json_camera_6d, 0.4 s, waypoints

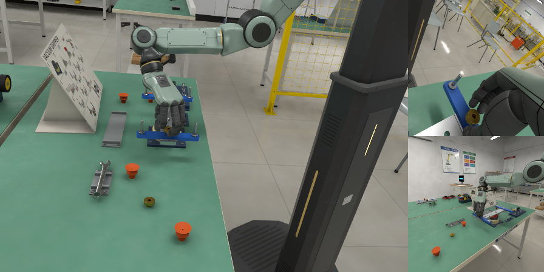R -107 -27 1083, -9 89 45, 61 41 -68, 34, tips 19 30 149, 31 83 150, 8 83 150, -13 48 80. Base. Camera 1432, 11 -87 -48
{"arm": {"position": [-0.107, -0.027, 1.083], "rotation": [0.784, -0.210, 0.585, 0.614, 0.406, -0.677], "gripper": 0.034, "thumb": [0.019, 0.030, 0.149], "index": [0.031, 0.083, 0.150], "middle": [0.008, 0.083, 0.150], "ring": [-0.013, 0.048, 0.080]}, "base": [0.000, 0.000, 0.000]}

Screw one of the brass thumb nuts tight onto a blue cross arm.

{"arm": {"position": [-0.107, -0.027, 1.083], "rotation": [0.384, -0.407, 0.828, 0.920, 0.239, -0.309], "gripper": 0.034, "thumb": [0.019, 0.030, 0.149], "index": [0.031, 0.083, 0.150], "middle": [0.008, 0.083, 0.150], "ring": [-0.013, 0.048, 0.080]}, "base": [0.000, 0.000, 0.001]}
